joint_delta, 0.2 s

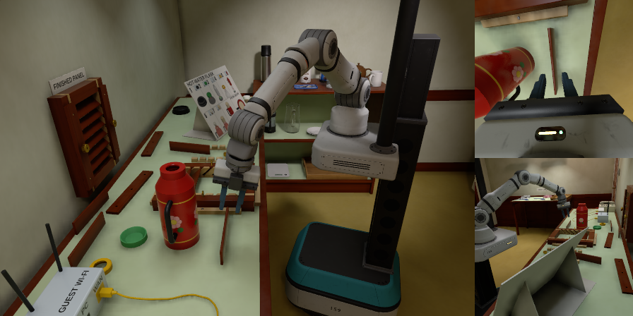R joints -74 53 63 -12 57 -29, 289 682 911, 20 7 -98, -92 -32 -21, 32. Torso joints 484. Base. Camera -11 1323 1401, 35 -82 -44, -92 -38 -3

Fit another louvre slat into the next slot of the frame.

R503521489499490500489
